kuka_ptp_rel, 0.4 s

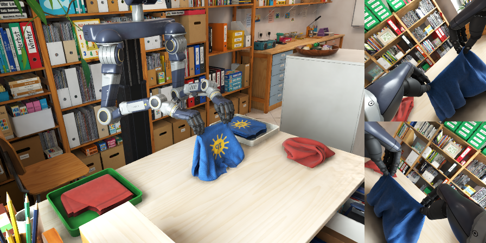R joints 55 15 -77 103 6 -38 9, 566 -72 195, 47 17 -87, 81 29 50, 0, tips 15 38 125, 21 53 127, 5 53 126, -13 47 121, -28 49 109. L joints 9 6 -16 102 22 -42 -22, 570 91 193, 46 -19 -87, -80 33 -50, 0, tips 15 -42 125, 22 -56 127, 4 -50 126, -13 -47 122, -28 -49 109. Torso joints 632. Base. Camera 1369 -881 717, -69 61 -38, 67 74 -5

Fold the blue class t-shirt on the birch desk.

R: PTP_REL {A1 27.25, A2 -2.16, A3 -27.42, A4 0.47, A5 -0.56, A6 4.48, A7 -1.56}
L: PTP_REL {A1 0.76, A2 -7.46, A3 0.25, A4 1.25, A5 2.80, A6 4.79, A7 -5.88}
SET_torso({t1 -0.8})
